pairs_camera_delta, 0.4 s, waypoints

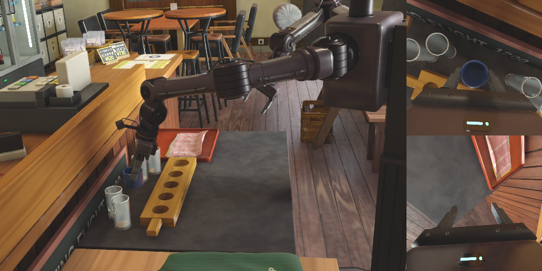R 208 -125 1967, -39 74 55, -77 -59 25, 80. L -222 116 1539, -33 90 28, -16 -35 92, 60. Base. Camera 744, -5 -93 -35

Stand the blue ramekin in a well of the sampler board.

R: position x=+0 y=+0 z=+0 rotation rx=+0.0 ry=+0.0 rz=+0.1 | L: position x=+65 y=-40 z=+95 rotation rx=+1.0 ry=+24.7 rz=+9.3 grip=-8 | base forward=+0 left=+0 turn_left=+0.0
